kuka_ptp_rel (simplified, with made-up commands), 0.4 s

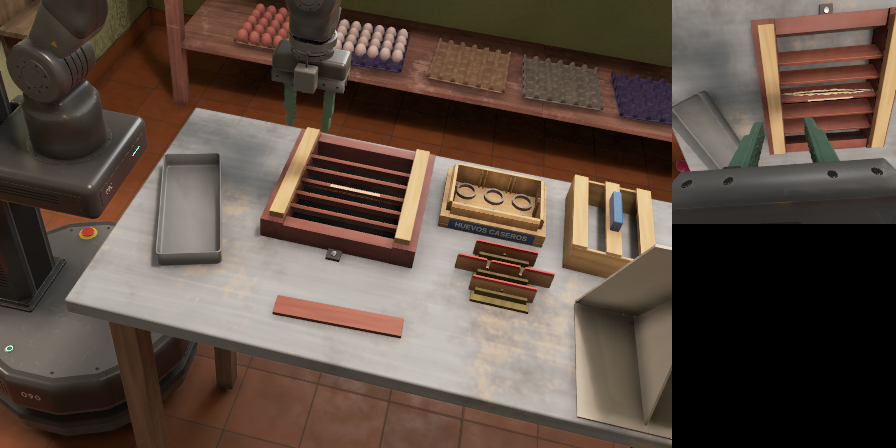R joints 7 31 67 0 82 -96, 579 -127 157, 0 0 -100, 100 -1 0, 46. Torso joints 347. Base. Camera 765 -1039 808, -10 72 -69, 98 21 8

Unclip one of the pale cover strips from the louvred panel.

PTP_REL {A1 -0.01, A2 0.13, A3 0.67, A4 0.00, A5 -0.79, A6 0.01}
